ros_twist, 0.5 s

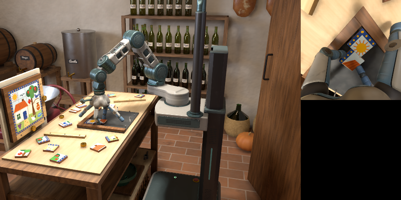R 455 235 857, 0 0 -100, -2 -100 0, 49, tips 0 -33 157, 126 0 136, 0 36 157, -126 0 135. Base. Camera -148 1546 1510, 22 -91 -35, -97 -23 0

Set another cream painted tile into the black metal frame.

twist: {linear: {x: -0.001, y: -0.001, z: 0.012}, angular: {x: 0.23, y: -0.01, z: 0.00}}
gripper: {position: 0.080}
thumb: {thumb_x: 0.000, thumb_y: -0.054, thumb_z: 0.007}
index: {index_x: 0.000, index_y: 0.000, index_z: 0.000}
middle: {middle_x: 0.000, middle_y: 0.064, middle_z: 0.012}
ring: {ring_x: 0.002, ring_y: 0.000, ring_z: 0.002}
cmd_vel: {linear: {x: 0.000, y: 0.000}, angular: {z: 0.000}}
